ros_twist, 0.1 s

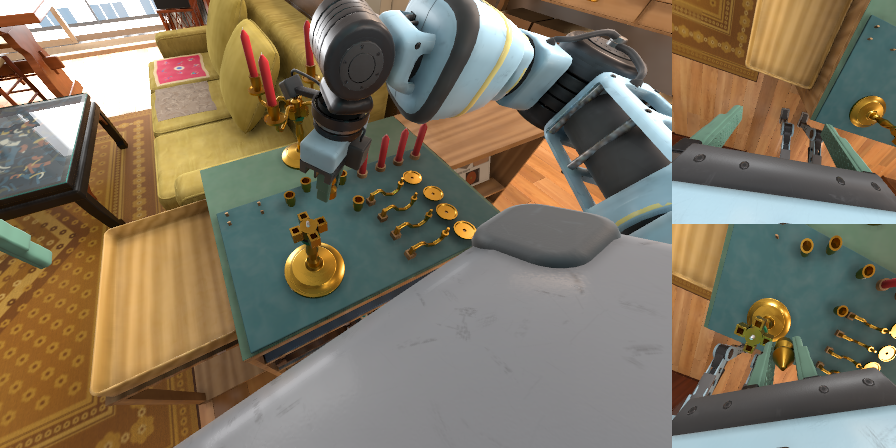R 453 -184 237, 12 7 -99, 51 -86 0, 25. L 473 225 306, 0 0 -100, 0 -100 0, 110. Base. Head -32 54. Camera 196 -39 537, 50 -31 -81, -53 -85 0

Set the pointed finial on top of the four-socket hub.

right_twist: {linear: {x: -0.040, y: 0.154, z: 0.028}, angular: {x: 0.00, y: 0.00, z: 0.00}}
right_gripper: {position: 0.015}
left_twist: {linear: {x: 0.000, y: 0.000, z: 0.000}, angular: {x: 0.00, y: 0.00, z: 0.00}}
left_gripper: {position: 0.110}
cmd_vel: {linear: {x: 0.000, y: 0.000}, angular: {z: 0.00}}
head: {pan: 0.00, tilt: 0.00}
